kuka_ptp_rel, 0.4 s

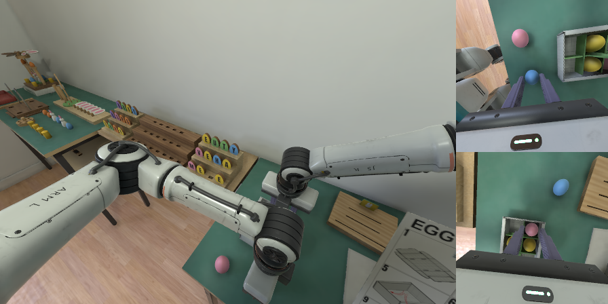R joints 103 17 -125 98 -94 60 104, 483 -96 62, 19 -8 -98, -38 -93 0, 42. L joints 75 6 -99 110 72 -86 -5, 289 -39 45, 0 0 -100, 93 -36 0, 42. Torso joints 390. Base. Camera 153 16 569, 75 14 -65, 19 -98 0

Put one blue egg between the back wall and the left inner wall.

L: GRIP(37.2)
